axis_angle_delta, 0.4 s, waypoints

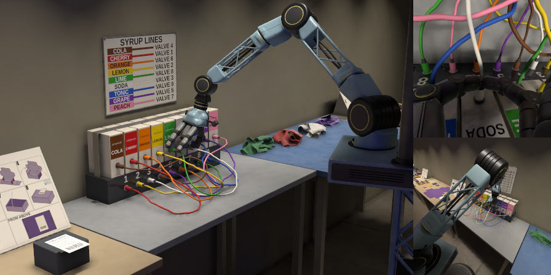R 811 -163 143, 20 16 -97, 26 94 21, 0, tips 0 -14 159, 30 115 165, 0 10 161, -30 113 166. Base. Camera -77 2043 781, 34 -91 -24, -94 -35 0

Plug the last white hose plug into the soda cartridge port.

position: 1.1 -0.4 0.2; rotation: -0.85 0.39 -0.34 0.1; gripper: 0.0; thumb: 0.0 0.5 -0.2; index: 0.0 0.5 -0.4; middle: 0.0 -0.8 -0.4; ring: 0.0 0.3 -0.2
base: 0.0 0.0 0.0
